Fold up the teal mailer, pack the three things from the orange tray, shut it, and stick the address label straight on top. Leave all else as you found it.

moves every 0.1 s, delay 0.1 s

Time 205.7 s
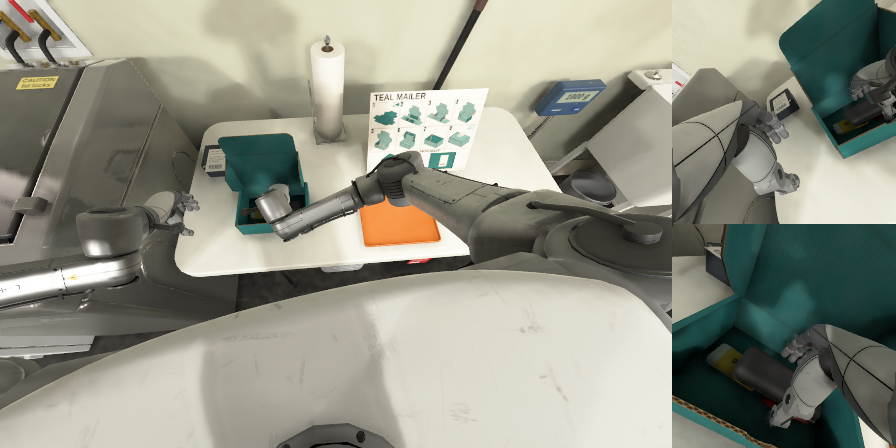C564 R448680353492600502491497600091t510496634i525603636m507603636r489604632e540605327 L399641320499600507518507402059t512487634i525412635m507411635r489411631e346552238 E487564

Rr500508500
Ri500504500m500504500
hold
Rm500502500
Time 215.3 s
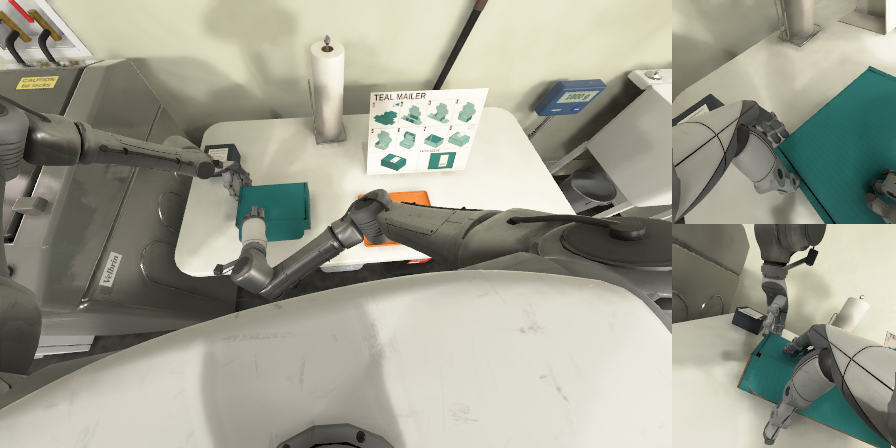C564 R431672325476589540497459591104t508485630i525610635m507614635r489614632e525618309 L415671365520592466481469407059t512487634i525411636m507411635r489411631e382551303 E487564

Rt500504502r500499500
R501499499m500499500
R501496499498500500500t500503502m500498501r500499500 Lt501497500
R500490500494499500500
R500485504493499500500r500498500
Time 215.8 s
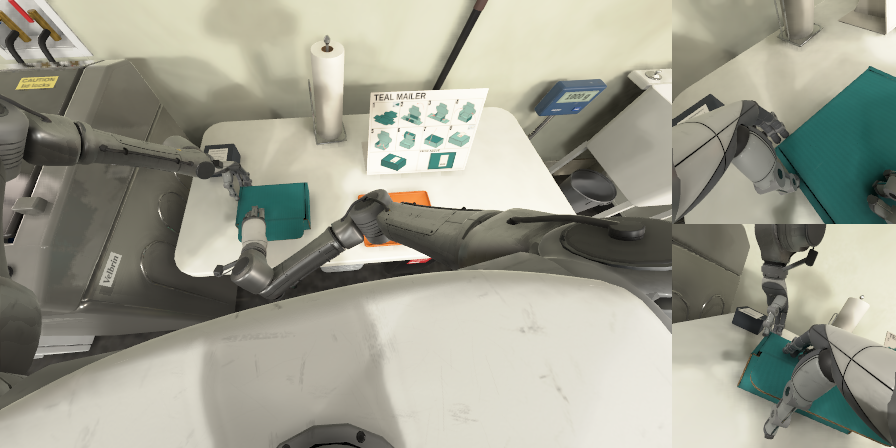C564 R431671325477589538497460592104t509490633i525610635m507613635r489614631e526617310 L415671365520592466481469407059t512487634i525411636m507411635r489411631e382551303 E487564

R500485511m499498500r500499500
R500487517500500500500
R499488520504501500500m500500499r500501500
R499490523m500501500e498490510 Lt501497500
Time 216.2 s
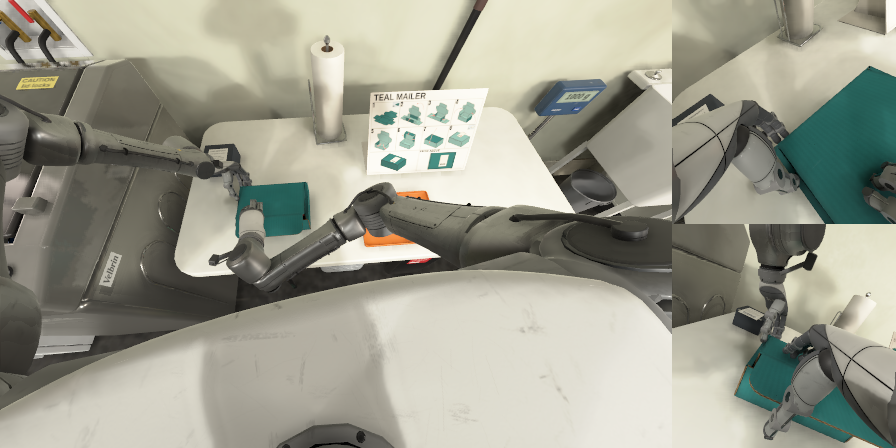C564 R431666330476591534496464593104t508486632i525610635m506611636r489613631e527615314 L415671365520592466481469407059t512487634i525411636m507411635r489411631e382551303 E487564

R499492527501500500500t501506502e500488513
R499495529497500500500t501509503m500501500e503488514 Li500505500
R499497531495500500500t501510503e504489513 Li500508500
R498500531494499499500t502513504e503489512 Li501511500m500505500
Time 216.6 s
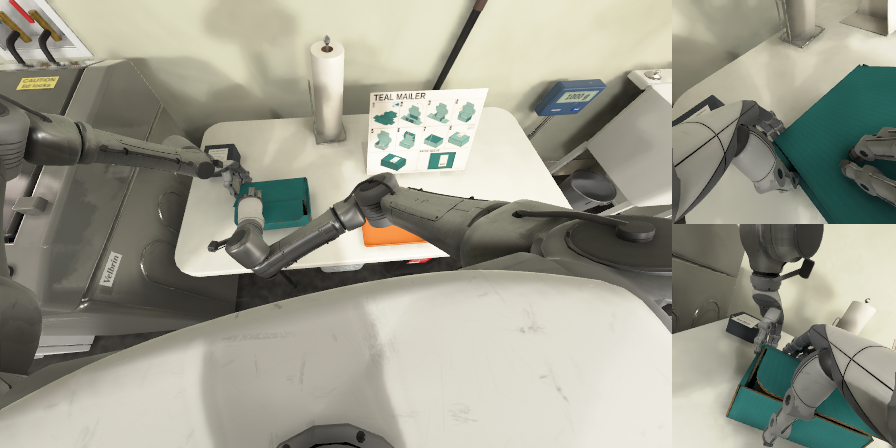C564 R429662339476591534496464593104t508482630i525612635m506615635r489616631e527610319 L415671366520592467482471406062t513484634i524403635m506407635r489411631e382551303 E487564

R499503529495500499500t502515505m500496501r499496501e502491509 Lt500501500i501513500m500506500
R500505522t502514505m500494502r499494502e501495506 Lt500501500i501515500m500507500
Rt502512504m499493502r499493502 Lt500501500i500514499
Ri499498501m499493502r499493502 Li500513499m500504499
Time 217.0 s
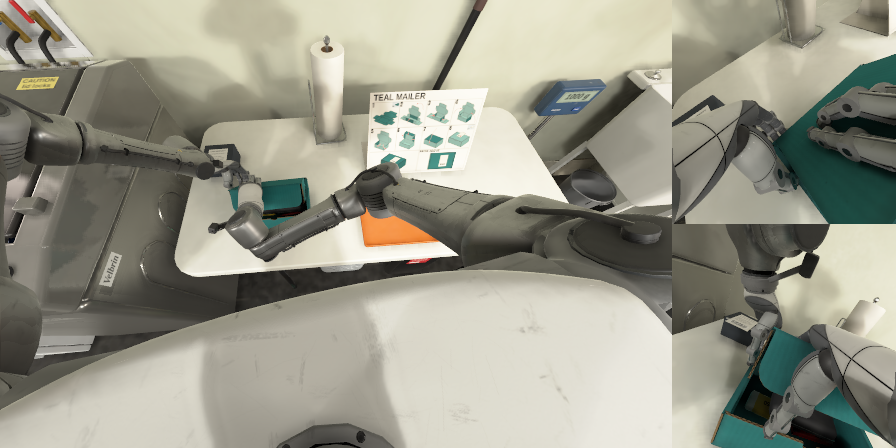C564 R429661348477592532495466594104t509490633i525614634m507615635r489616630e528608321 L415671366520592467482470406059t513486634i525408635m506412636r489411631e382551303 E487564

Li500513499
Ri499498500m499494501r499494502 Lt500500501
Lt500500501i500513499
Rr499494502 Li500513499
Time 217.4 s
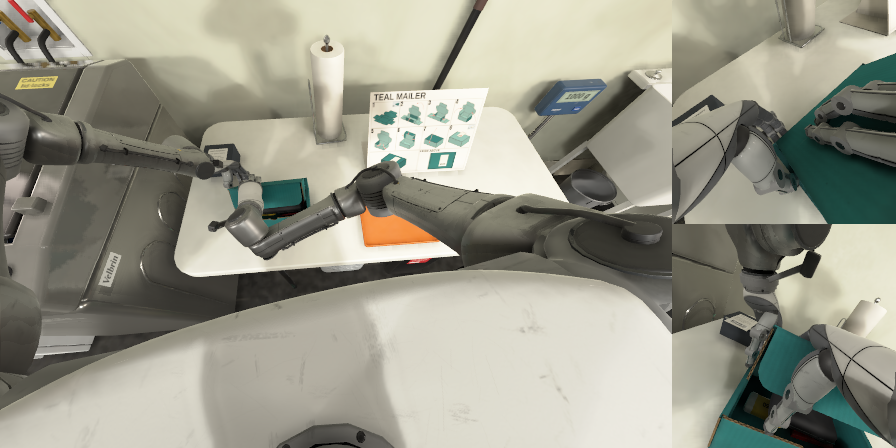C564 R429661348477592532494466594104t509492634i524612635m507614635r489614631e527607321 L415671366520592467482470406058t513486634i525410635m506413635r489411631e382551303 E487564

R502505505493498500500t501506502i500499501 Li500513499
R502508510487495499500m499495501 Li500513499m500501500
R502510511484494499500t501506501 Li499514499
R502512509485496500500t501506501m500494501 Lm501500500
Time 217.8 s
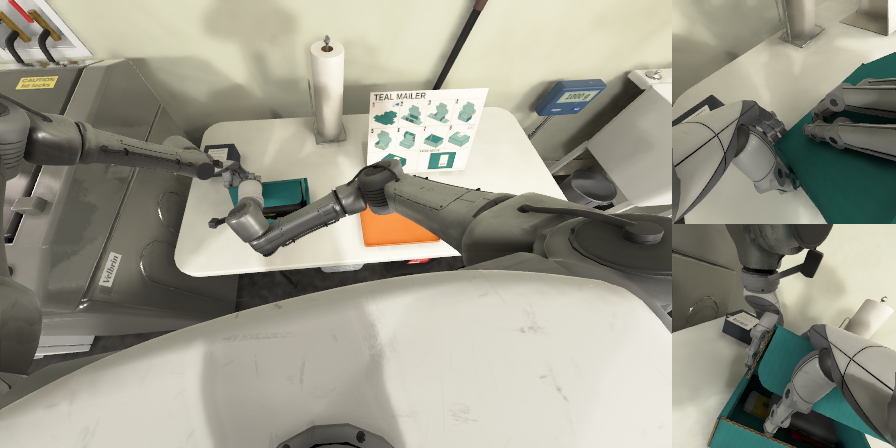C564 R429661350478594524490473596104t509492634i524612635m506614635r488614631e530605324 L415671366520592467482471406060t512487634i525409635m506413635r489411631e382551303 E487564

R501512507487497500500t501504501i501499500r500494501 Lt500499499
R500507504489498500500i501501500m500495501r500495501 Lm500499500
R501505501491499500500e502495504 Lm499498500
R501505498493499500500i500501500 Lt501496500i500507500
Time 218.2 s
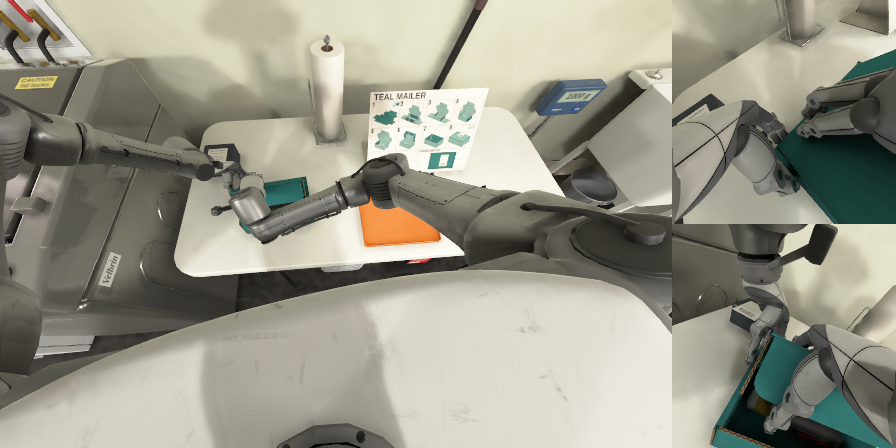C564 R429664351479597511486486598103t509493634i525612635m506612635r488613631e531604325 L415672365521592467482470406059t512489634i525416635m507413635r489411631e382551302 E487564

R501506497494499500500t500503501 Lt501496500
R501506497494499500500m500496501 Lt501496500i500506499
R501507496494499500500 Lt501496500i500506499
R501507495493499500500t500503500m500494502r500494502 Lt501496500i500505499
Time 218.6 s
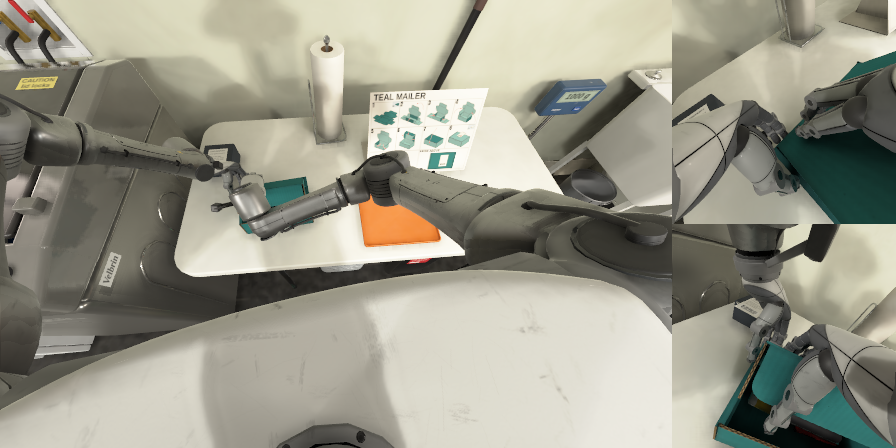C564 R429664351479597508485489598104t509492634i525613635m506614635r488614631e531603326 L415672365521592467482470406059t512488634i525415635m506411635r489411631e382551303 E487564

R501508494493499500500 Lt501495500i500505500
R501508494493499500500t500502500 Li500504500
R500508494493499500500m500491502r501491502
Rm500490502 Li500504500
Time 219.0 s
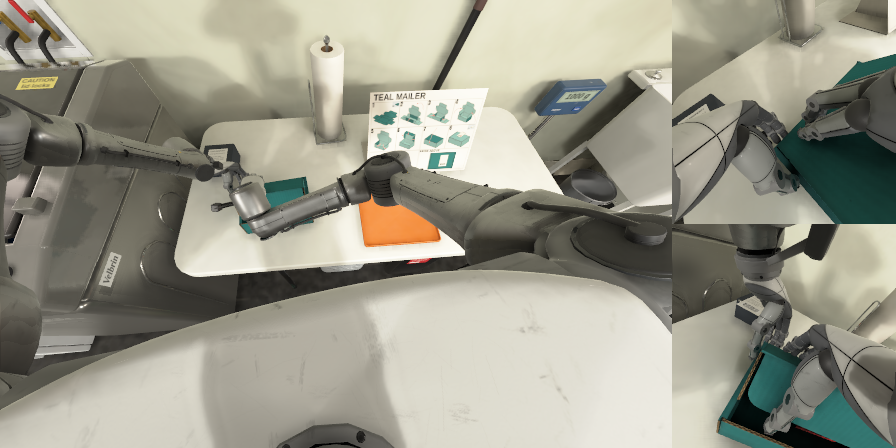C564 R429664349479598505485492599104t509491633i525613635m506616635r488616631e531604326 L415672365520592467482470406058t512487634i525414635m506411635r489411631e382551303 E487564

R500506497t501505501r501490502
Ri499499500m500489502 Li500503500
Rt501505501r501490503
R501505499498498500500t501504501m500488502r501490503 Lt501495501i500502501
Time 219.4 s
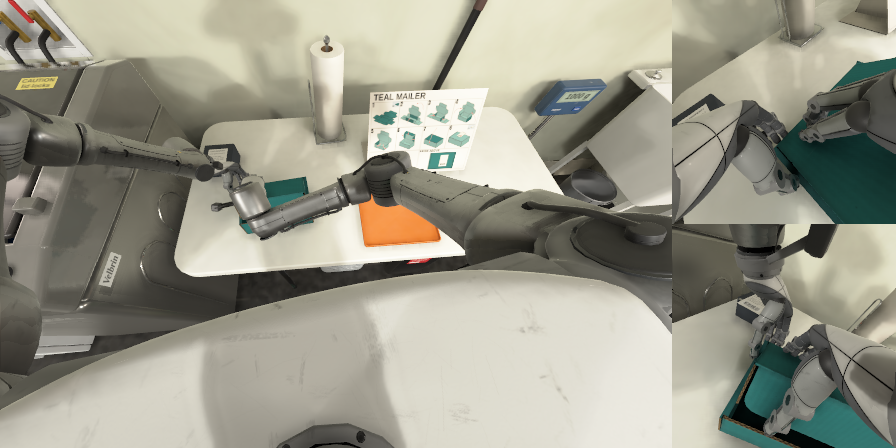C564 R429664349479598504485493599104t509490632i525612635m506615635r488615631e532604326 L415672365520592467482470406058t512487634i525414635m506411635r489411631e382551303 E487564

R503502502503496501500r501489503
R503500501506496502500m500489502 Li500502500
R504499499506498502500
R505499496505500502500i501504499r500497500 Li500502500
